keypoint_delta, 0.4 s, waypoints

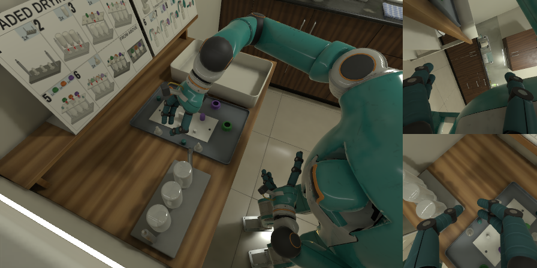R -69 449 336, -48 86 -20, -40 -1 92, 26, tips 0 -21 145, 12 21 146, -12 22 146. L 291 585 281, 23 12 97, 40 -92 2, 126, tips 0 75 145, 12 -74 147, -12 -74 147. Base. Camera 630, 3 82 57, 100 -4 0

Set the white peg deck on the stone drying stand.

R513527579465498563508498557t500502501i500497500m500496500 L500500500 B500500500
